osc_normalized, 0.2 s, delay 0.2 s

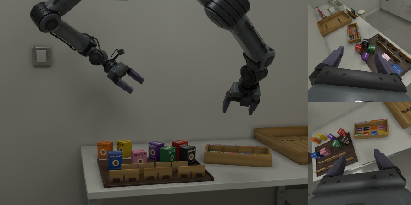R 458 -43 285, 5 69 -72, 98 -18 -11, 85. L 146 356 329, 74 -37 -56, -59 -75 -29, 94. Base. Camera -161 -1502 568, 20 97 -17, 98 -20 1

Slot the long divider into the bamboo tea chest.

[-0.084, 0.295, -0.139, -0.143, -0.003, -0.081, 0.38, 0.000, 0.000, 0.000, 0.000, 0.000, 0.000, -1.00, 0.000, 0.000, 0.000]
